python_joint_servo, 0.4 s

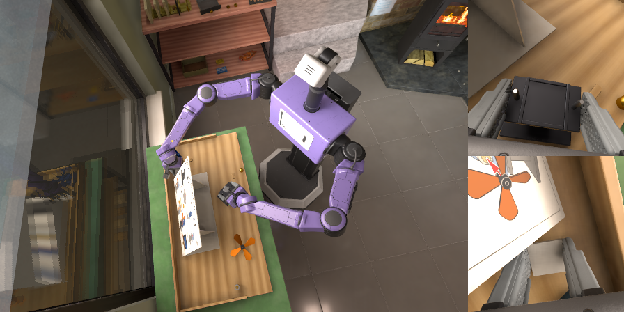R joints 95 37 66 56 86 82 -60, 654 -313 27, 8 9 -99, 79 -62 0, 38. L joints 97 33 71 96 113 40 -50, 526 -37 93, 8 -72 -69, -99 -12 0, 76. Torso joints 749. Base. Camera 634 308 1314, -19 -35 -92, -76 64 -9
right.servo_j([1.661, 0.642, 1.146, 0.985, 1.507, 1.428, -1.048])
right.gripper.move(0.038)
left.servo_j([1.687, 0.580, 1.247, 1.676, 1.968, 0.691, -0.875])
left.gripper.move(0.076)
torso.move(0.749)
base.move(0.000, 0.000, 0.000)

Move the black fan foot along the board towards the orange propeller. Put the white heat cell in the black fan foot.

right.servo_j([1.673, 0.650, 1.144, 0.996, 1.505, 1.438, -1.048])
right.gripper.move(0.028)
left.servo_j([1.686, 0.580, 1.247, 1.677, 1.967, 0.689, -0.876])
left.gripper.move(0.094)
